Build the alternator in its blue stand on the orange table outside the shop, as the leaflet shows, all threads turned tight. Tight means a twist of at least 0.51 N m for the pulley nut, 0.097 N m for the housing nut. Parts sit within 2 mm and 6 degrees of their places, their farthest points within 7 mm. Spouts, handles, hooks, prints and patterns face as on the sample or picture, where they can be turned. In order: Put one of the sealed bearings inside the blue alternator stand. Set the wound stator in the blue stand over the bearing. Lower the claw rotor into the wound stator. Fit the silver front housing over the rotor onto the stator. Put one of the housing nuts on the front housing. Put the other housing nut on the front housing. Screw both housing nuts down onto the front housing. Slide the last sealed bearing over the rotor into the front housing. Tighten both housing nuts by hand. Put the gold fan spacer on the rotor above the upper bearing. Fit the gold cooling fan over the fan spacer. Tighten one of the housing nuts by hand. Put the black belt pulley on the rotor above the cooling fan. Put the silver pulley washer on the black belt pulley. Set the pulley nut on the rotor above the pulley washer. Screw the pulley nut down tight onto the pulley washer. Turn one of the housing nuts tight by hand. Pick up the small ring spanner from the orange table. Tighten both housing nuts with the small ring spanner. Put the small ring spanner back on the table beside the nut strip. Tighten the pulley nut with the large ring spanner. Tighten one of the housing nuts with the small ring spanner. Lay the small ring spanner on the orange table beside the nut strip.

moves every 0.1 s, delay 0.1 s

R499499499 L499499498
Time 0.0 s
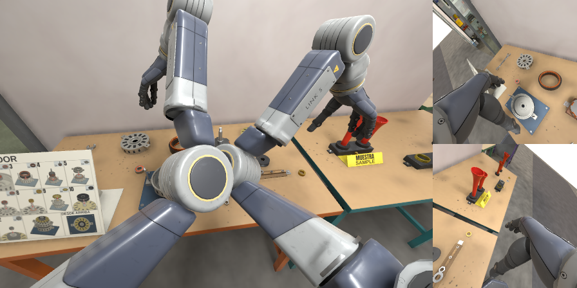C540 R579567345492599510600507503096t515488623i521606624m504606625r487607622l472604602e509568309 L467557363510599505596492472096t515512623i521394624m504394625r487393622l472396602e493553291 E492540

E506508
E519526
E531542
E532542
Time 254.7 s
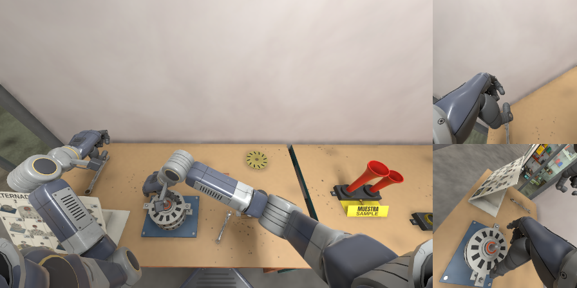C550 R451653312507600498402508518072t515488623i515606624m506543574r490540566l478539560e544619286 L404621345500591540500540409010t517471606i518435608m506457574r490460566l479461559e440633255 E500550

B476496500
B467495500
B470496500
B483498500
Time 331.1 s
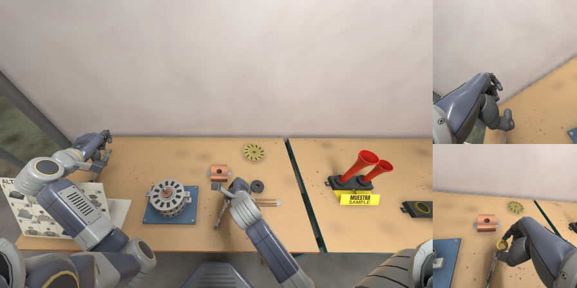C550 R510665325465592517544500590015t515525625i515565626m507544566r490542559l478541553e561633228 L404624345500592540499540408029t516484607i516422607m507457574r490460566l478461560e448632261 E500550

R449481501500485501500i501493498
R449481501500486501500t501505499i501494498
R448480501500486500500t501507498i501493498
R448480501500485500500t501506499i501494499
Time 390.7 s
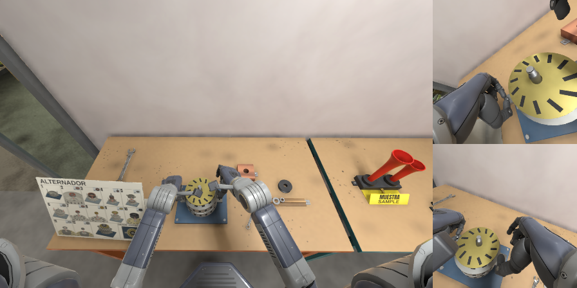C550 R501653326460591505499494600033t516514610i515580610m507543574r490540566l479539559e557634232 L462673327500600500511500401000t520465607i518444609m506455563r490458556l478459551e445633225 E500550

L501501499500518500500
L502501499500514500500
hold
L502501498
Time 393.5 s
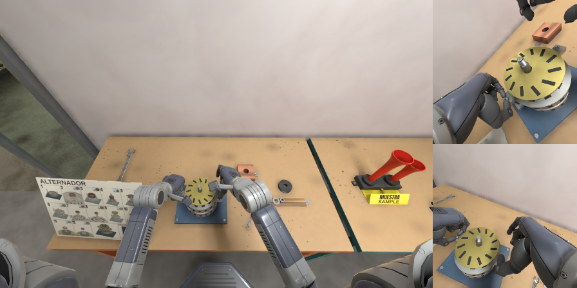C550 R501653326460591505499494600033t516514610i515580610m507543574r490540566l479539559e557634232 L463674327500600499477500403002t521466606i518442609m506455563r490457556l478459551e446633226 E500550

Lt498502500i499496499m500501506r500502504l500501503
Lr500502507l501502506
Lt498500500m500500506
Lm500500505l500500502
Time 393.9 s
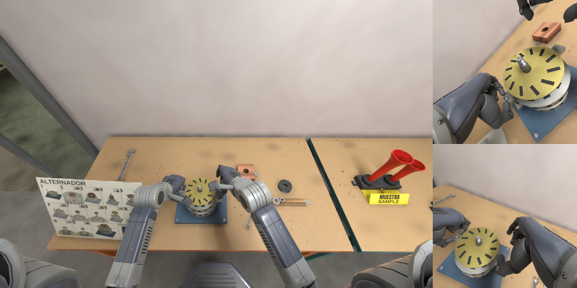C550 R501653326460591505499494600033t516514610i515580610m507543574r490540566l479539559e557634232 L462674327500600500477500403007t519469606i518437608m506456569r490459561l479461555e446633226 E500550

Lm500500502r500500502l500500502
Lt499500500m500500502r500500502
Lm500500502r500500502
Lt500495500i501505500r500500502l501500502
L501499498500501500500t500495500
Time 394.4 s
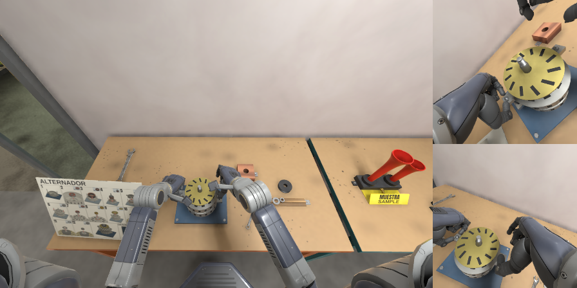C550 R501653326460591505499494600033t516514610i515580610m507543574r490540566l479539559e557634232 L462674327500600500477500403006t518468606i518438608m506456573r490460565l478461558e446633226 E500550

Li501505500m500500501l500500501
L501500499500501500500i501505500
L500500499i500505500
Lt501496496i501507496m500500499r500500499l500500499
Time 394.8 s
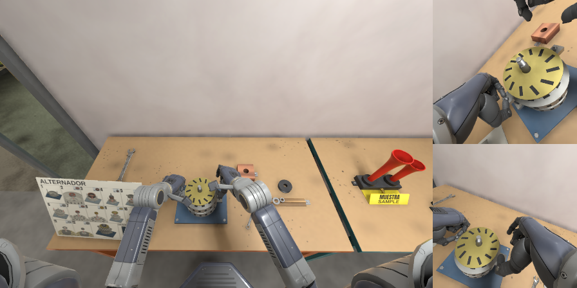C550 R501653326460591505499494600033t516514610i515580610m507543574r490540566l479539559e557634232 L463674327500600500475500403000t518465607i519443609m506456574r490460566l478461560e446633226 E500550

Lt502487491i503514490m500500497r500500497l501500497
Lt503479485i505520484
Lm500500497r500500497l501499497
Lt503477485i505522484m500500497r500500497
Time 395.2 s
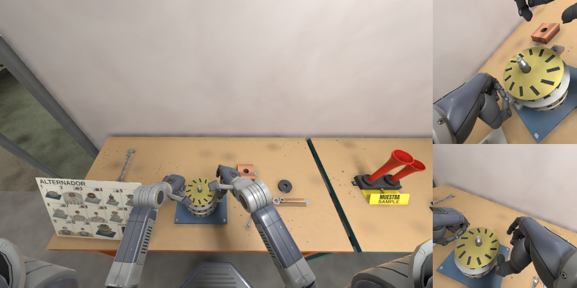C550 R501653326460591505499494600033t516514610i515580610m507543574r490540566l479539559e557634231 L463674327500600500475500403000t518465606i518444608m506456572r490460563l479461557e446633226 E500550

Lm500500497r500500497l500500498
Lm500500497r500500497l500500498
hold
Li505522483m500500497r500499497l500499498
hold
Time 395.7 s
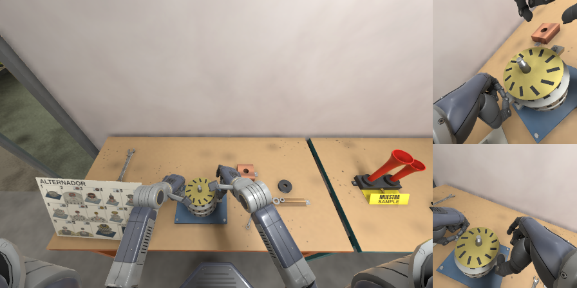C550 R501653326460591505499494600033t516514610i515580610m507543574r490540566l479539559e557634232 L463674327500600500475500403000t518464607i518444609m507456567r490460559l479460554e446633226 E500550

Lm500500497l500499498
Lm500499498r499499499
hold
hold
Lm500499499r500499499l500499499
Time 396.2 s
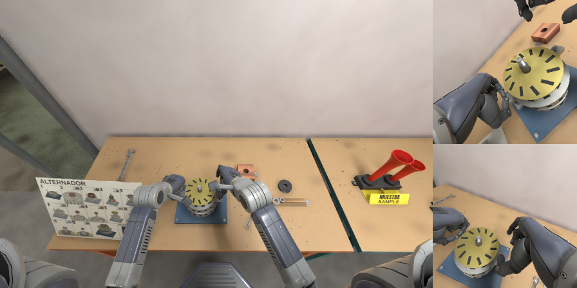C550 R501653326460591505499494600033t516514610i515580610m507543574r490540566l479539559e557634232 L463674327500600500476500403000t518464607i518444609m507455563r490458556l478458551e446633226 E500550

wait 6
L500501498500508500500
L501501498500514500500
L501501498500511500500
L501501498500505500500
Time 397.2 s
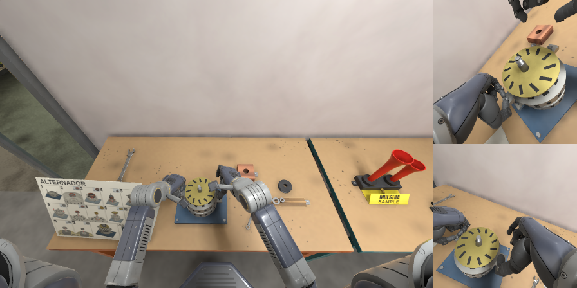C550 R501653326460591505499494600033t516514610i515580610m507543574r490540566l479539559e557634232 L463673327500600500466500406000t518464607i518443609m507454563r490457556l478458550e447633227 E500550

hold
hold
hold
hold
L501501498500508500500
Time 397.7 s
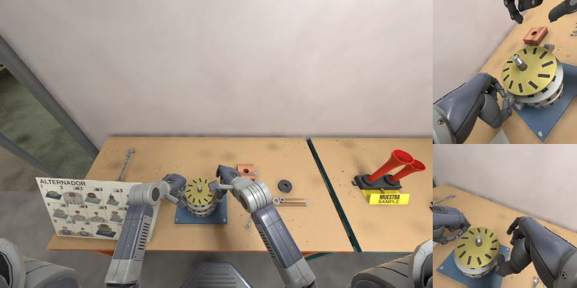C550 R501653326460591505499494600033t516514610i515580610m507543574r490540566l479539559e557634232 L463673327500600500463500407000t519464607i518443609m507454563r490457556l478458550e447633227 E500550

L501500498500513500500
L501500498500510500500
Li506523481
hold
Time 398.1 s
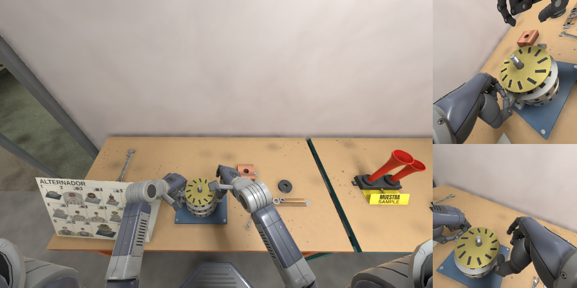C550 R501654326460591505499494600033t516514610i515580610m507543574r490540566l479539559e557634231 L463673327500600500452500412000t520464607i518443609m507454563r490457556l478458550e448634229 E500550

hold
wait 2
L502501498499507500500
L502501498499512500500
L502501497500509500500
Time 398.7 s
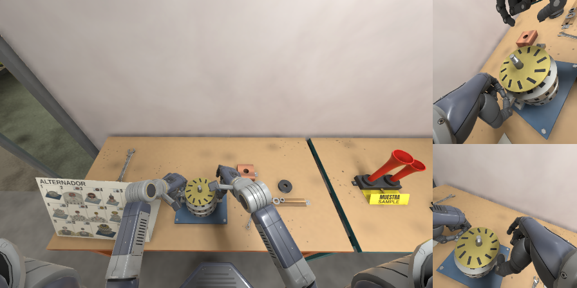C550 R501653326460591505499494600033t516514610i515580610m507543574r490540566l479539559e557634231 L463673327500600500449500414000t520464607i518443609m507454563r490457556l478458550e448634230 E500550

hold
hold
Lt499478484
hold
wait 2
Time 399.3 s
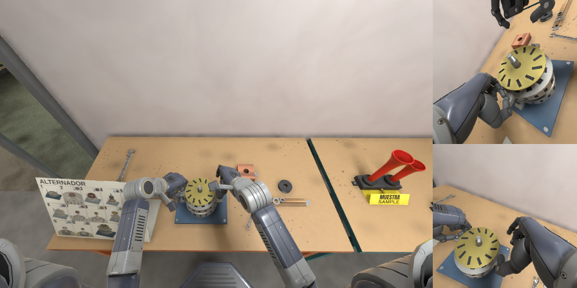C550 R501653326460591505499494600033t516514610i515580610m507543574r490540566l479539559e557634231 L463673327500600500443500418000t519464607i518443609m507454563r490457556l478458550e448634231 E500550

L502501497500505500500
L502501497500509500500
L502501497499508500500
hold
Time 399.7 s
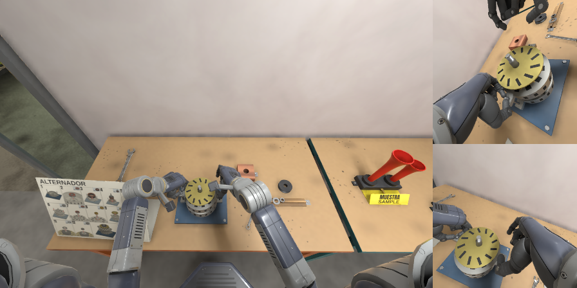C550 R501653326460591505499494600033t516514610i515580610m507543574r490540566l479539559e557634231 L463673327500600500437500422000t519464607i518443609m507454563r490457556l478458550e449634233 E500550

hold
hold
hold
hold
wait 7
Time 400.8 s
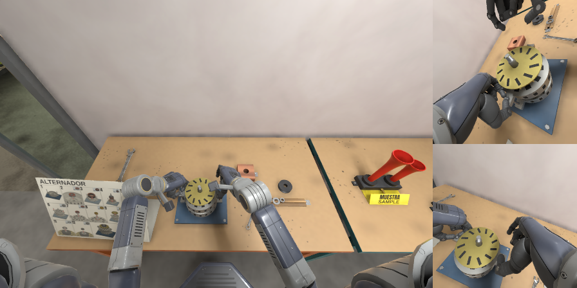C550 R501653326460591505499494600033t516514610i515580610m507543574r490540566l479539559e557634231 L463673327500600500436500423000t518464607i518443609m507454563r490457556l478458550e449634234 E500550

hold
hold
hold
hold
hold
hold
hold
hold
Lt501479485i506524480
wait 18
L500499499500500500500
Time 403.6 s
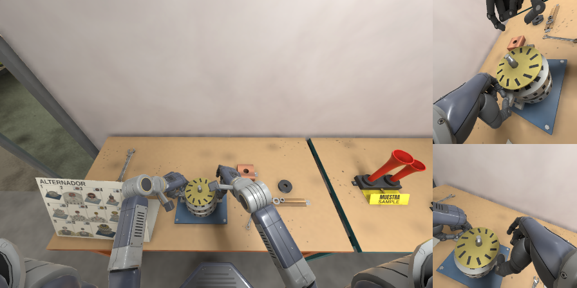C550 R501653326460591505499494600033t516514610i515580610m507543574r490540566l479539559e557634231 L463673327501600500436500424000t518464607i518443609m507454563r490457556l478458550e449634234 E500550

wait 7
Lt500483489i504519485
Lt500494497i502507496
Lt500501500i500499500
Lt500502500i499498500
Lt500504500i499496500
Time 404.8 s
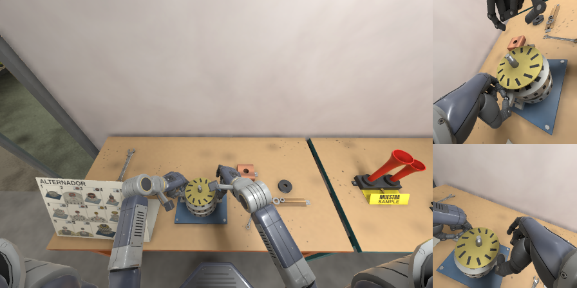C550 R501653326460591505499494600033t516514610i515580610m507543574r490540566l479539559e557634231 L463673327501600500436500423000t518464607i519443609m507454563r490457556l478458550e449634234 E500550

Lt500505500i499495500
Lt500502500i500496499m500501505r500500503l500502504
Li500498499m500502507r500501504l500501503
Lm500502507r500502507l501502505
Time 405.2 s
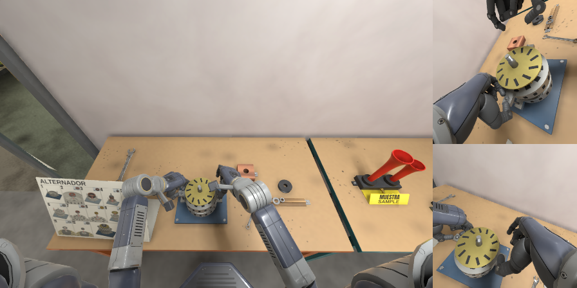C550 R501653326460591505499494600033t516514610i515580610m507543574r490540566l479539559e557634232 L463673327500600500436500424007t518469607i518438609m507455564r490458557l478459551e449634234 E500550

Lm500500506r500501504l501501503
Li500500499m500500504r500499503
Lr500500502l500500502
Li500501500m500500502r500500502
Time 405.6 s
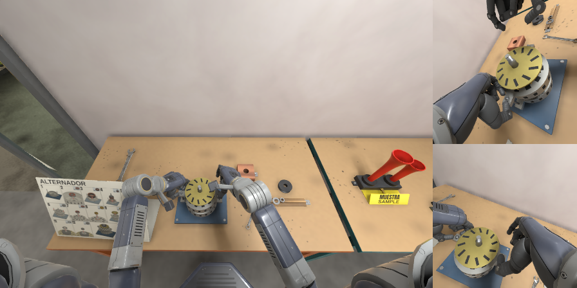C550 R501653326460591505499494600033t516514610i515580610m507543574r490540566l479539559e557634232 L463673327500600500436500424006t518468607i518438607m507457573r490458563l478460556e449634234 E500550

Ll500500502
Lr500501501
Lr500501501
Lr500501501l501500501
L500500499500497500500
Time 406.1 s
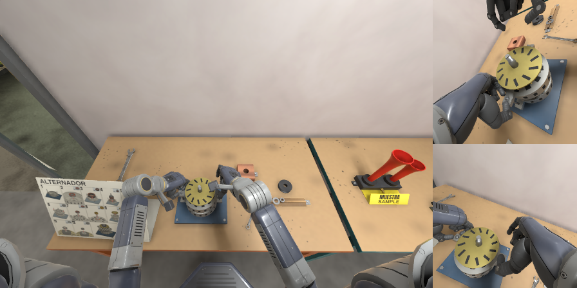C550 R501653326460591505499494600033t516514610i515580610m507543574r490540566l479539559e557634232 L463673327500600500436500424005t518468607i518438608m507457574r490460565l478460559e449634234 E500550

L500501497500482501500
L501502495500466501500
L500501495500458501500
L500499497501459500500e500497484
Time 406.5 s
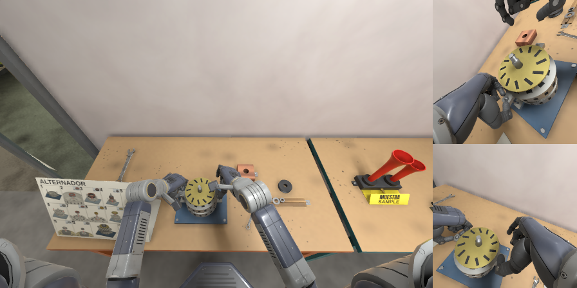C550 R501653326460591505499494600033t516514610i515580610m507543574r490540566l479539559e557634231 L463674326500600499458499409005t518468607i518438608m507457574r490460566l479460559e447634228 E500550

L501499499501473500500
L500499500501490500500
hold
hold
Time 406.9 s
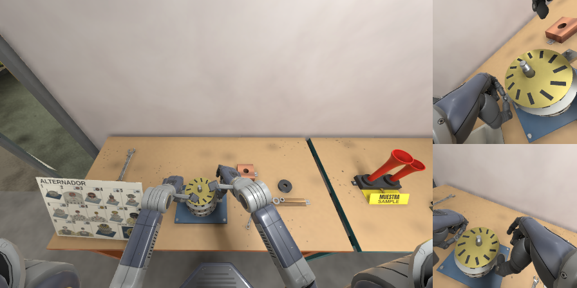C550 R501653326460591505499494600033t516514610i515580610m507543574r490540566l479539559e557634232 L463674326500600500496500400005t518468607i518438608m507457574r490460566l479460559e447633224 E500550

hold
hold
L500500498
L500500498
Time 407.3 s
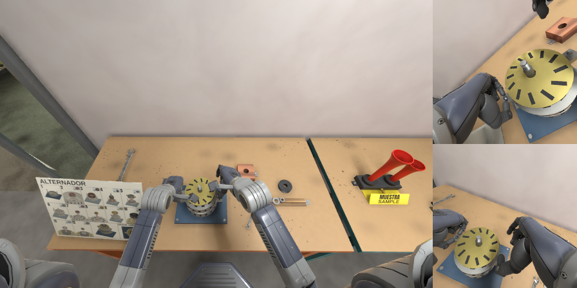C550 R501653326460591505499494600033t516514610i515580610m507543574r490540566l479539559e557634232 L463674326500600500495500400005t518468607i518438608m507457574r490460566l479460559e447633224 E500550

hold
hold
L500499500500499500500t500495499i501505500
hold
L500499500t500496500i501505500
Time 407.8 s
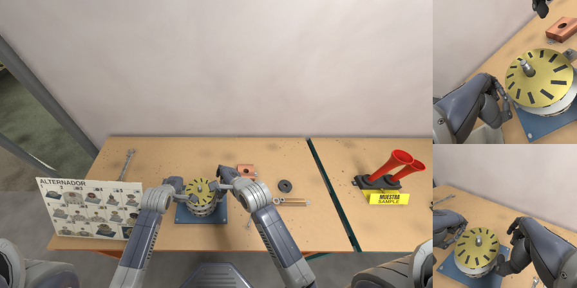C550 R501653326460591505499494600033t516514610i515580610m507543574r490540566l479539559e557634232 L463674326500600500496500400004t518467607i518440608m507457574r490460566l479460559e447633224 E500550

Li500500499
Lt500501500
Lt500500498i500505498m500500499r500500499
Lm500500497r500499498l500500498
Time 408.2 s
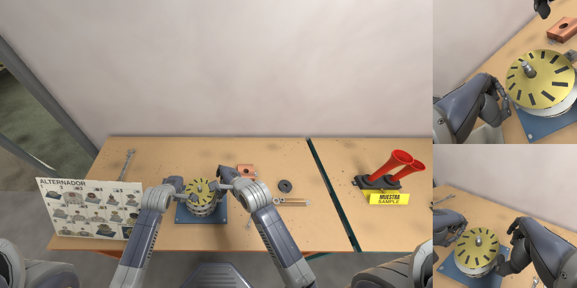C550 R501653326460591505499494600033t516514610i515580610m507543574r490540566l479539559e557634232 L463674326500600500496500400000t518463606i519442608m507456574r490460566l479460559e447633224 E500550

Lt500499498i501506498r500500497
Lt500497499i501506498m500500497r500500497l500500498
Lt501495498i501506497m500500497r500499498l500500498
Lr500499498
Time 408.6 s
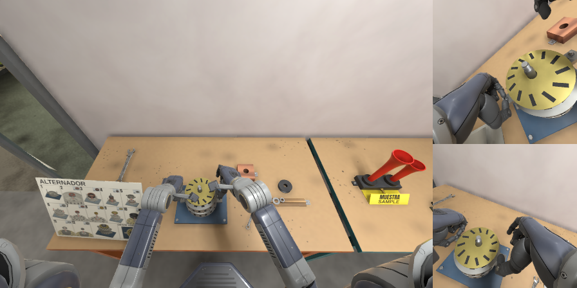C550 R501653326460591505499494600033t516514610i515580610m507543574r490540566l479539559e557634231 L463674326500600500496500400000t518465605i519444608m507456571r490460563l479460557e447633224 E500550

Lt501494497i502507496m500500498r500499498l500499498
Li502508496m500500498
Lt501493497r500499498
L501500498i501509495m500500498l500500499
Lt500492496i501510495
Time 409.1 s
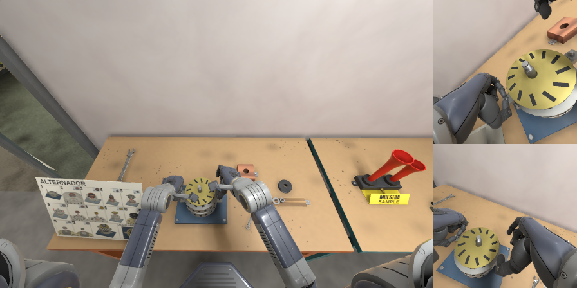C550 R501653326460591505499494600033t516514610i515580610m507543574r490540566l479539559e557634232 L462674326500600500496500400000t518464606i520443608m507456567r490458560l478459555e447633224 E500550

hold
Lt500491495i501511494m500499499r500500498l501500499
hold
Lt501489494i502512492m500499498l500499498
hold
Lt502488494i503513492r499499499
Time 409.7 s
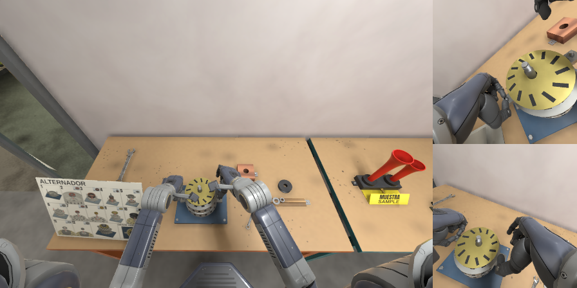C550 R501653326460591505499494600033t516514610i515580610m507543574r490540566l479539559e557634232 L463673326500600500496500400000t518464606i519443608m507455565r490458558l478459552e447633224 E500550

hold
L500501498500507500500
L500501498500518500500t502488493m500500499r500499499l500500499
L501501498500519500500
L501501498500510500500
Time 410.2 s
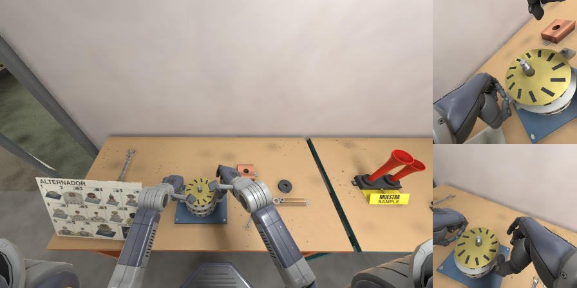C550 R501653326460591505499494600033t516514610i515580610m507543574r490540566l479539559e557634232 L462673327500600500484500401000t518464606i518443608m507455564r490457557l478458552e447633225 E500550

hold
hold
hold
hold
L501501498499513500500
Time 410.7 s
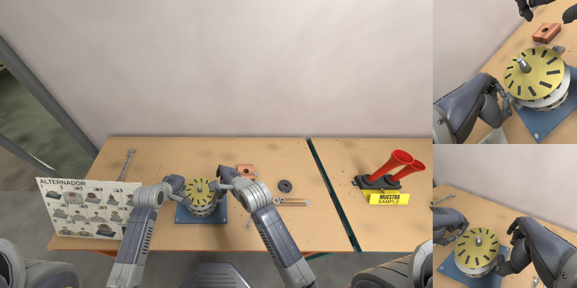C550 R501653326460591505499494600033t516514610i515580610m507543574r490540566l479539559e557634232 L463673327500600500476500403000t519464606i518443608m507455563r490457556l478458551e448633225 E500550

L502501498499522500500
L502501497500517500500
Lt499490495i503515490m500500499
hold
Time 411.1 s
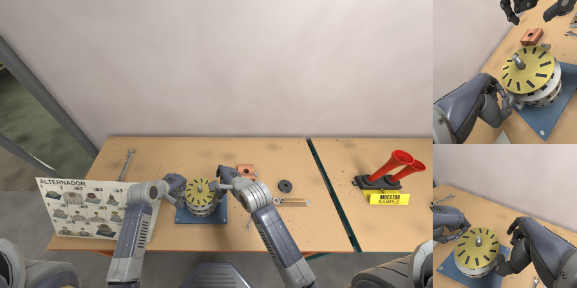C550 R501653326460591505499494600033t516514610i515580610m507543574r490540566l479539559e558634231 L463673327500600501457500410000t519462605i518443609m507455563r490457556l478458551e449634228 E500550

hold
Li503515490
L503501496
L500499499500500500500t501491495
L500499499
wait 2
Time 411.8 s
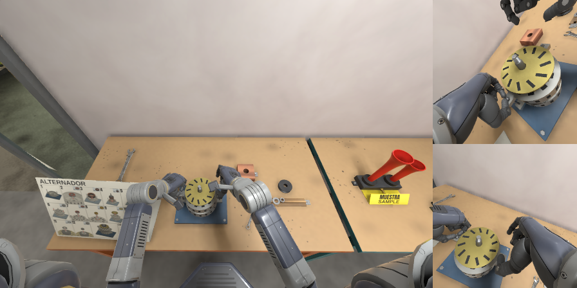C550 R501653326460591505499494600033t516514610i515580610m507543574r490540566l479539559e557634231 L462673327500600501457501410000t518462605i518444609m507455562r490457556l478458551e448634228 E500550

hold
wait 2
L501499498500511500500
L501499498500520500500
L501499498500515500500t500491495
